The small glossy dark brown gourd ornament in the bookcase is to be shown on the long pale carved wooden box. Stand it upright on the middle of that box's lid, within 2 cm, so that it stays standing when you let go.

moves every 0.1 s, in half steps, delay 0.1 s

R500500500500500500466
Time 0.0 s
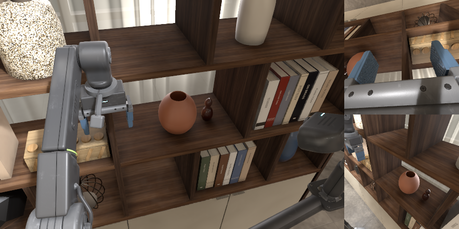C540 R463612371500600500404500471094

R509504504502500501500
R524512511508500503500
R546522522515502504500
R566530532521502505500
R581536538524502505500
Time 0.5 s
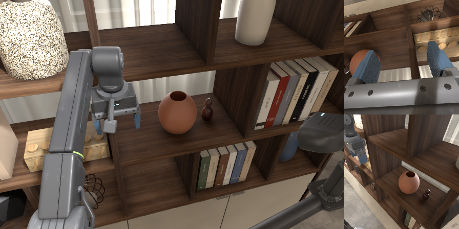C540 R472616376497599510404500472075

R589538541527502507500
R593540542527502507500
R593542542527502507500
R591540542528502506500
R591540542528502506500
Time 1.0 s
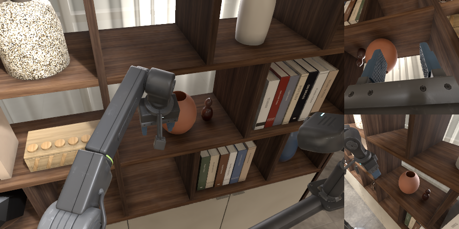C540 R496627387490594534403499474060

R592540543530502507500
R593540542530502507500
R593538542528502506500
R592538543528502506500
R588538545528502506500
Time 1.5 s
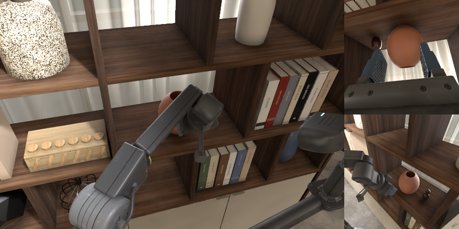C540 R521637398485581557403500475060

R586540549528504506500
R579540558527504507500
R566540569525502506500
R547538577524500505500
R527536582519502504500
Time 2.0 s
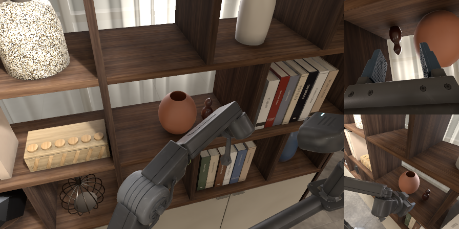C540 R541648415482564575403500477060

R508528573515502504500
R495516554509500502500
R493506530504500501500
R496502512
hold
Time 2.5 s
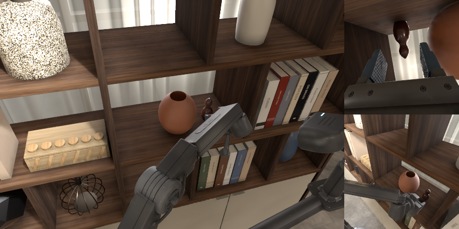C540 R542652427482557580402500478060

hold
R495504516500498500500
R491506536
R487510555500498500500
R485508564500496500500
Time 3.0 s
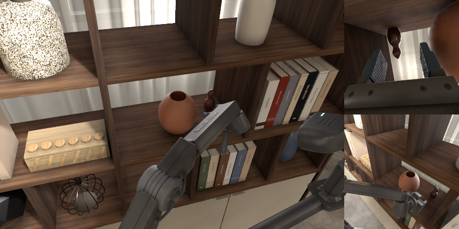C540 R540653434481557580403500477060

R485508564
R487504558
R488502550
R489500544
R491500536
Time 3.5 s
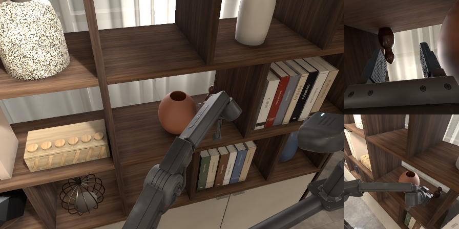C540 R536655449480558579403500475060

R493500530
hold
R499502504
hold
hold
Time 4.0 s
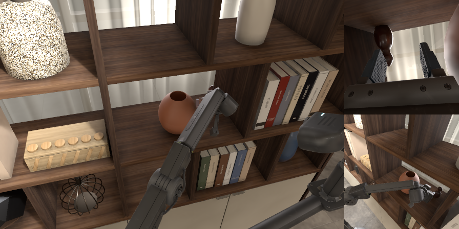C540 R535655452480558579403500475060

R504492495504502501486
R506488485510504503500
R510482470518508503500
R511480461522510504500
R514478458522510504500
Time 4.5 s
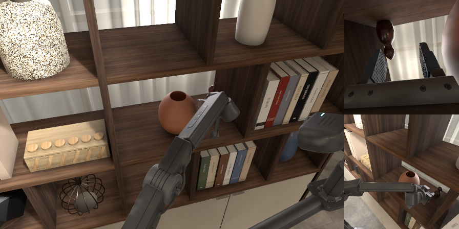C540 R537651447483547587402500480050

R515478456522512504500
R514476458524512505500
R514476458525512503500
R514478458523510502500
R511478461522510501500
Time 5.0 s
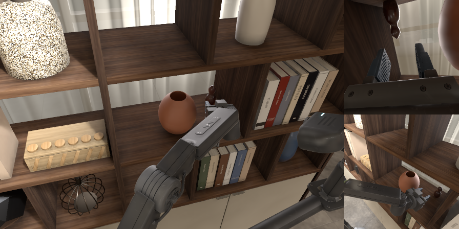C540 R541645436492526596400500491046

R511484471516508502500
R507490480511506506500
R503496490505506531500
R500498497499510559500
R500500500495516584500
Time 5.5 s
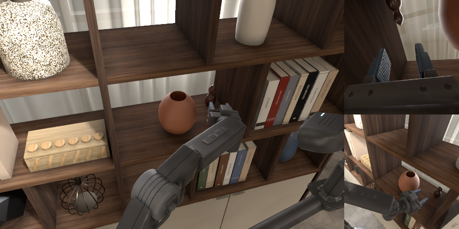C540 R543642431495517598402478499046

R499500502495518601500
R499500502496518606500
R500500500495518608500
R500500500495520608500
R500500500495520608500
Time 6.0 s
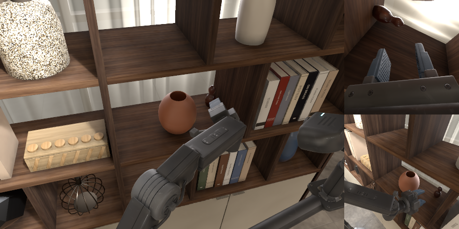C540 R543642431496517598464408515046

R500500500495520608500
R500500500495520608500
R500500500496520609500
R500500500496518609500
R500500500493518610500
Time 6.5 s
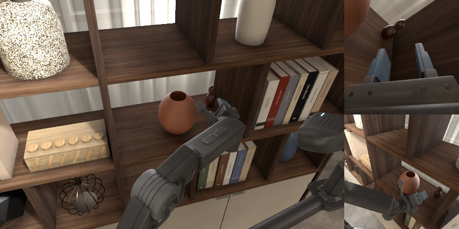C540 R543642431496517598561422516046

R500500500493520607500
R500500500495518594500
R500500503498514576500
R500506513503510547500
R501510526507508520500
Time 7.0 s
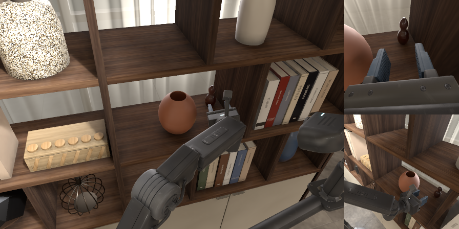C540 R543643432496516599599486506046

R502518544514510511500
R502524558520512510500
R501528563522514511500
R503524560520514510500
R503520547516510509500
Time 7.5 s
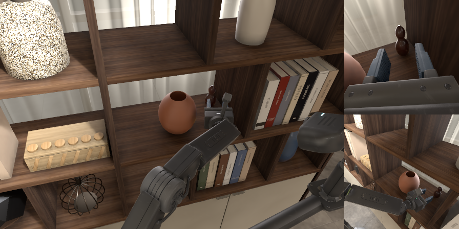C540 R543649447506500600600497494046

R502514531511506506500
R501506516506504502500
hold
hold
hold
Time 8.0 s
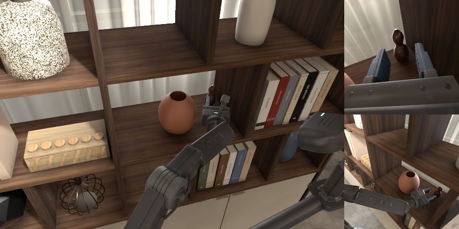C540 R544651451510495599600500490046

R498500513
R497502530
R494502548
R497502558
R496502559
R500502554
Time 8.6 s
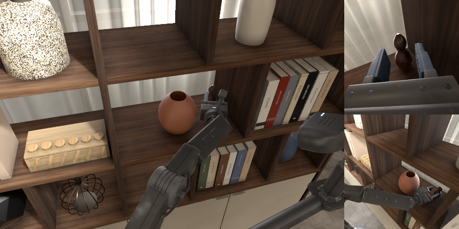C540 R543651462510495599600500490046

R499500544502502501500
R501500536
R500500530500500500500
R501500523
R502498511
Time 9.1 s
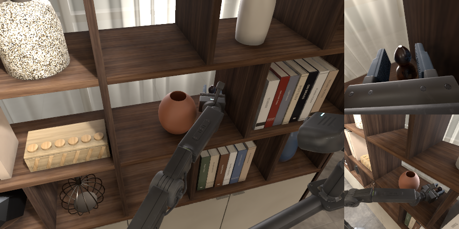C540 R543651472510495599600500490046

hold
hold
hold
R500500500500502500460
R500500500500502500460
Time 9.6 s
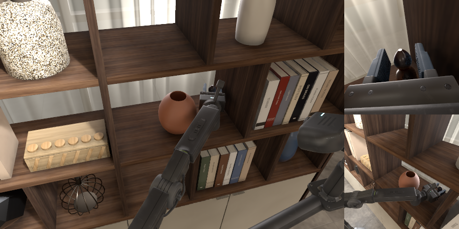C540 R543651473510495599599500490046

R500500500500500500460
hold
hold
R500500500500500500463
hold
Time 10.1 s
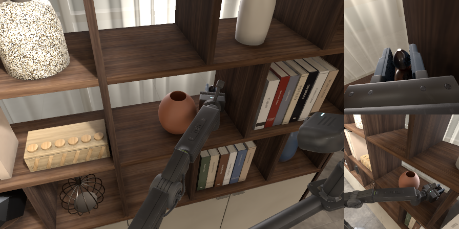C540 R543651473510495599599500490027

hold
R500494497
R500482490
R501474486
R501474486
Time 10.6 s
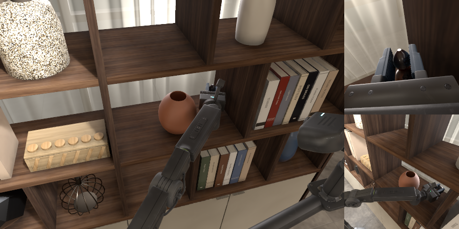C540 R543648471511495599599500489027

R497480490
hold
R500498500
hold
hold
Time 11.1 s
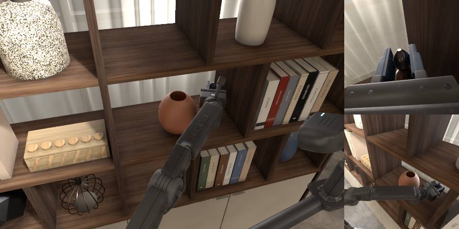C540 R543646470510495599599500490027

R501496481
R504492461500502500500
R510486436500504500500
R510486416500504500500
R514480401500504500500
